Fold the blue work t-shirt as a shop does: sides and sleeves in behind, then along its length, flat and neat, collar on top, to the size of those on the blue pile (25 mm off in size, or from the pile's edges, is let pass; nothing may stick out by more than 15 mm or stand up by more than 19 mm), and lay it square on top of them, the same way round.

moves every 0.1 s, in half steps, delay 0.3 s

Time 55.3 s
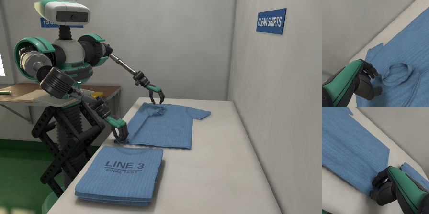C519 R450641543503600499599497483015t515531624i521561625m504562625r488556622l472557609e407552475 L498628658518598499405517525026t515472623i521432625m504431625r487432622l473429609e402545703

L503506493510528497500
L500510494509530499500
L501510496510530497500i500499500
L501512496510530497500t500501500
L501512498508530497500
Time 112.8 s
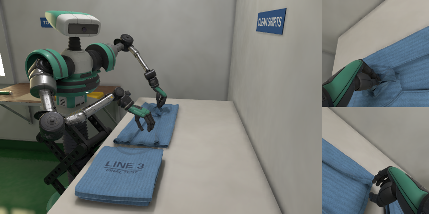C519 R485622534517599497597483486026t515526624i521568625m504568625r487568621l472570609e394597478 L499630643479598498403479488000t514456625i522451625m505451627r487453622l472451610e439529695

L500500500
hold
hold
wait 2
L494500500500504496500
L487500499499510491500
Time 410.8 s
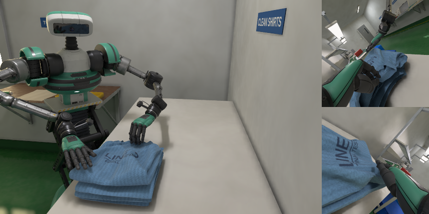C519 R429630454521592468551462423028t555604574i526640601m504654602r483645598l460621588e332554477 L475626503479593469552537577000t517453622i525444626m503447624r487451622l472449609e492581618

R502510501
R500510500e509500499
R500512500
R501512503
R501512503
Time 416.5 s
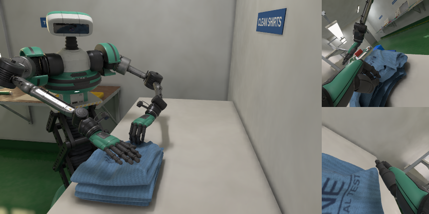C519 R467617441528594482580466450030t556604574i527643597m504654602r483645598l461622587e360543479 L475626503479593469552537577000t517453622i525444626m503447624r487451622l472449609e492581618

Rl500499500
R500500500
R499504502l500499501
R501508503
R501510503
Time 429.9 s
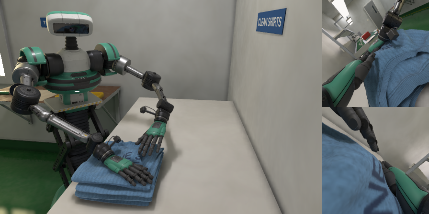C519 R478643446535591478577459451028t551606574i527643597m504653602r482645597l460623585e368571485 L494632486492597477531524592029t555396574i527356597m504347602r483355597l460380588e488579599

L506522511
L506514513
L507504514i500501501
L509500516
L510500519i500502501
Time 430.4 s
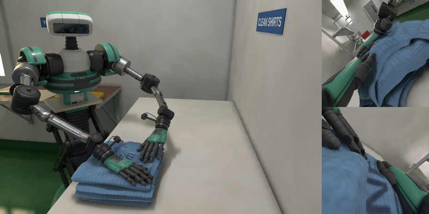C519 R478643446535591478577459451028t551605574i527643597m504653602r483645597l461623585e368571485 L495640488492597477531524592030t555396574i527355596m504347602r483355597l460379588e487583600

Rl499500500 L510502519
L510502519i500502501
L509500521r500500501
L508500523i499501502
Rr500500501 L507500525
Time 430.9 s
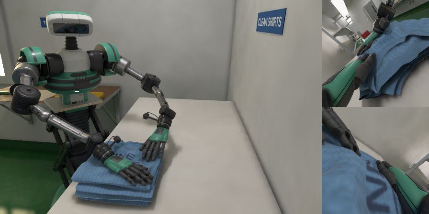C519 R478643446534591478577459451028t551605574i527643597m504653602r483645597l460623585e368571485 L497640493492597477531525592029t555396574i527357596m504347602r483355597l460379588e489583604

Rt500500501 L507502525m501500501
L507502526r500500499
Rt499500501r500501499 L509502527i501500501
Rt499500500r500501498 L508500529i501500500r500501500e509490527
Rt500499500r500501498 L506500528
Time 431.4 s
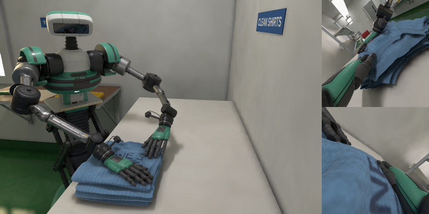C519 R478643446534591478577459451028t551605574i527643597m504653602r482645597l460623585e368571485 L499640499492597477531524592029t555396574i526357597m504346601r483355597l460379588e490583610

Rt501500500r500501498 L506500528r500500501
Rt499501500r499501497 L505502530i500501500
Rt500500499r499501497 L505502530i501497495
Rr500501497 L505502530i501496494
Rr500501496 L504500527i501495493
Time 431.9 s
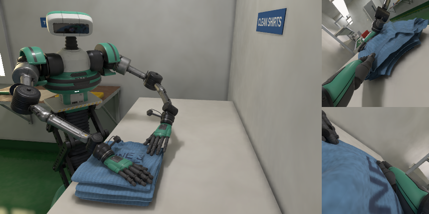C519 R478643446535591478577459451029t551605575i527643597m504653602r483644599l460623585e368571485 L501640506492597477531525592028t555396574i526359601m505346602r482354597l460379588e492581618

Rt501500500r500503494 L503500525i500499497r500500499
Rr500504493 L504500523i500500499
Rr500501500 L504500521i500501500r500501500
Rr500498504 L504500521i500501500
Rt499500501l501500500 L501500518i500496495
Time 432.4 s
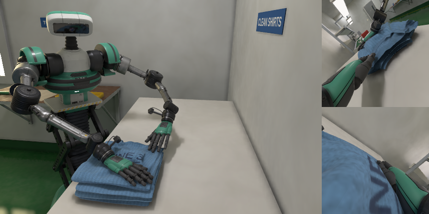C519 R478643446535591478577459451028t551605574i527643597m504653602r482646595l460623585e368571485 L502641513492597477531524592029t555396574i527359600m505346602r482355597l460379588e492581624

L500496515i501495493
L504490512i501494492
Rt501500500 L502486512i500500499
L501486509
hold
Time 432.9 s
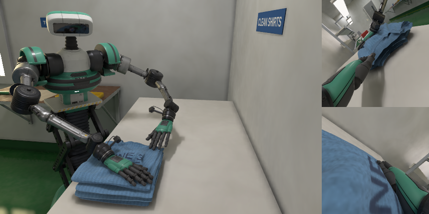C519 R478643446534591478577459451028t550605575i527643597m504653602r482645597l460623585e368571485 L503640518492597477531524592028t555396574i526359600m505347602r482355597l460379587e492580628

L500496500i501496495
Li501495494
hold
Ll500499499
Ll500500499
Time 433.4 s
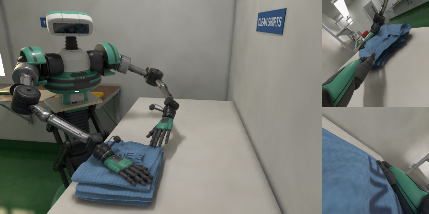C519 R478643446534591478577459451028t551605574i527643597m504653602r482645597l460623585e368571485 L503638520492597477531524592027t555396574i526361602m505347602r483356597l460378587e493579630

Li500501500
L500498500i500497496l500499498
R500490500e502484494 L500488500
R499478502502502501500e501472492 L500476500l500499499
R496466500 L496466499501502498500
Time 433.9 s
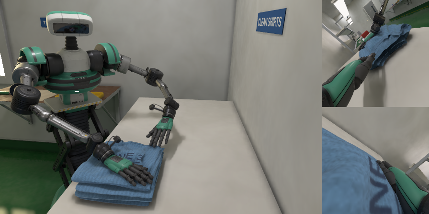C519 R478643446534591478577459451028t551605574i527643597m504653602r482645597l460623585e368571485 L503638520492597477531524592027t555396574i526361603m505347602r483356597l460378586e493579630

R491462501501502503500t503499500 L494462500
R484462502t504499500 L488460497502504501500i500501500
R479458504503502503500 L484456496i500497496
R471458503503502503500 L477454493500504500500
R466460504503502503500t501500500 L471456491500504500500e507478499
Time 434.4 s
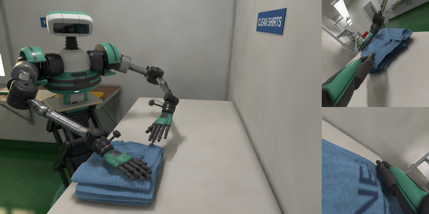C519 R476635446533592478577460450029t554604574i527643597m504653602r482645598l461623585e366563482 L502630519492597478532523592028t555396574i526360601m505347602r483356597l460377585e494575631

R459464505502502505500 L464458488500504500500i501497496
R455464506502502505500t499500500 L457460485500504500500i500501500
R448468507503502503500t497501500 L450468484502504501500i501497496
R445472508503502503500e452462491 L447472483503504499500
R442476509504502506500t499501500e448466494 L444476480501506498500
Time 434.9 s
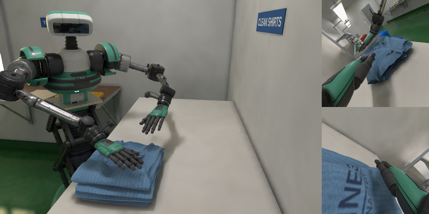C519 R466625448529593480577464447030t557603574i527643597m504653602r482645598l461623585e356554478 L494619516492597478536523590028t555396574i526360601m505347602r483356597l460377585e495571630

R441480509504502506500t501500500e449470497 L440482478500506500500i500497496
R441482509503502503500 L441486476500504500500
R439486508503504503500t499500500 L441492476502504501500i500501500
R439490508504504506500t499500500 L441494474500504500500i500497496
R441492507t501500500 L443498475500506500500
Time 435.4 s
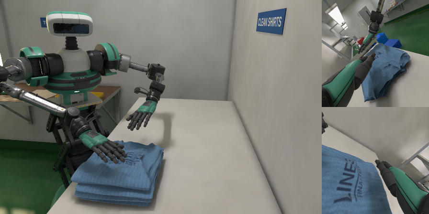C519 R451619450526595481577468445029t555604574i527643597m504653602r482645598l461623585e342546477 L479613511492598480539522589028t555396574i526359600m505347602r483356597l460377585e496570625

R445496508503502503500 L447500477
R447500509503502503500 L449502476500504500500
R449502508502502505500 L453504477500504500500i500501500e496500466
R452502507502502505500e452508511 L457504478500504500500i501497496
R457506506503502503500 L463504479i501497496
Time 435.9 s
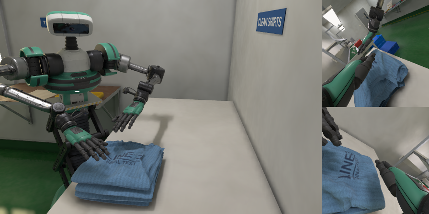C519 R436618452523596483576472442029t556604574i527643597m504653602r482645598l461623585e328545478 L465613504491598481543521588028t555396574i526359600m505347602r483356597l460377585e495572616

R461510506503502503500 L465506480500502500500
R468512504 L470506479500504500500
R475514503501502503500 L474506483
R484510502 L485504490
hold
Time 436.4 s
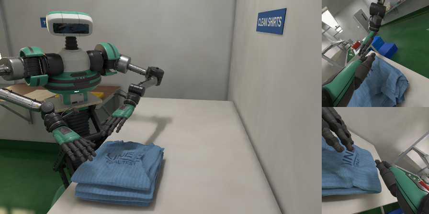C519 R425620453520597484576475440029t556604574i527643597m504653602r482645598l461623585e318547481 L455615498490598482545521587028t555396574i527360601m505347602r483356597l460377585e494573608

L500500500500500500500i500497496
hold
hold
hold
R499504502503500499500 L500502500
R499508502504500500500 L500506500i500501500
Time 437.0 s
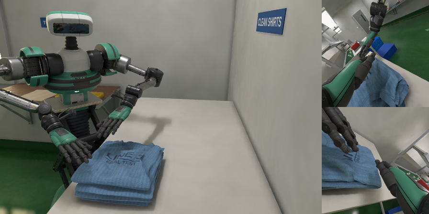C519 R423621454519597485576476440029t556604574i527643597m504653602r482645598l461623585e316547481 L453615497490598482546521586028t555396574i526359601m505347602r483356597l460377585e493574606

R497512503506500500500 L500510500i500497496
R497512503506502502500 L500512500
R497514503506502500500 L497516501
R497514503508502501500 L497520501
R497516503508502501500 L498524499
R499518504508502501500 L500524500i500501500
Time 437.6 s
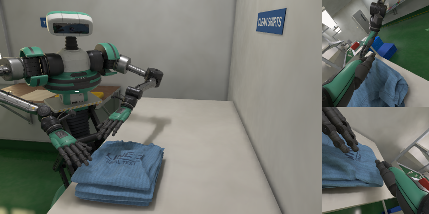C519 R422624454518598489576479438029t556604574i527643597m504653602r482645598l461623585e317548481 L453618497490598482546521586028t555396574i526360601m505347602r483356597l460377585e493575606

R499520504508502501500 L500526500i501497496
R499522504508502501500e503512499 L498528499
R498522506508500501500 L498530499
R499522504 L497530501
R501522503 L499530502i500501500
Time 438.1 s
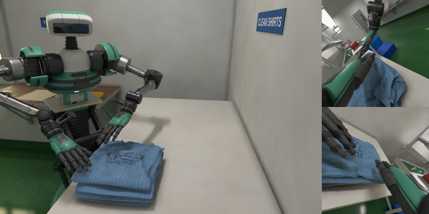C519 R422629455517598496575484436029t556604574i527643597m504653602r482645598l461623585e318549481 L453624497490598482546521586028t555396574i526360602m505347602r483356597l460377585e491578606

R502522505 L499528502i500497496
R502518505 L499526502i500497496
R501514507 L499524504
R504512510 L500522504
R505510515 L500520506
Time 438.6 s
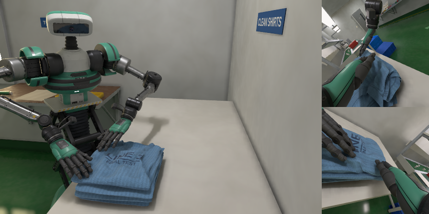C519 R422635457517599499575486435029t556604574i527643597m504653602r482645598l461623585e320552480 L452632497490598482546521586028t555396574i526360602m505347602r483356597l460377585e490581606

R505508515 L500518506
R504508512 L500516506
R503510510502500501500 L500512504m499500500
R501512507 L500510504
Rm501498501r501500500 L501506509i500501500
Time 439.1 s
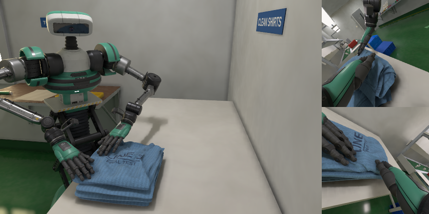C519 R423637459517599498575486435030t556604574i527643596m504654601r482645597l461623585e321554480 L452638498490598481546521586028t555396574i526360601m505346602r483356597l460377585e489583607

L500504515i501497496
Rm502497502 L501504520i501496494m500501501r500500501
Rm502497503 L500504522i501495492
Ri500499501m502497504r500499501 L499504523i500499497m501502501e509492516
Rm501497504 L501504524i500499498
